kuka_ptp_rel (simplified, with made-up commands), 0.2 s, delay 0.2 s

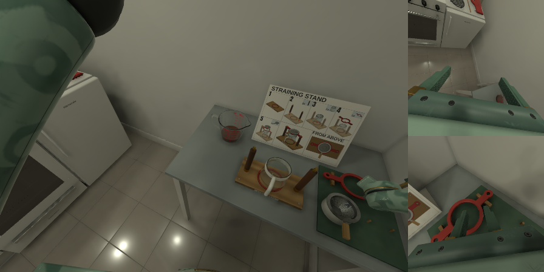R joints 72 65 -119 81 32 -61 -36, 452 -612 99, 43 -63 -64, -82 -57 1, 35. L joints 122 -23 64 138 50 125 -108, 309 455 572, 68 28 -67, 64 -67 37, 110. Torso joints 408. Base. Head 6 47. Camera 123 8 685, 68 7 -73, 10 -100 0

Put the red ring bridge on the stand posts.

R: PTP_REL {A1 -0.01, A2 -0.01, A3 0.00, A4 -0.04, A5 -0.01, A6 0.05, A7 -0.01}
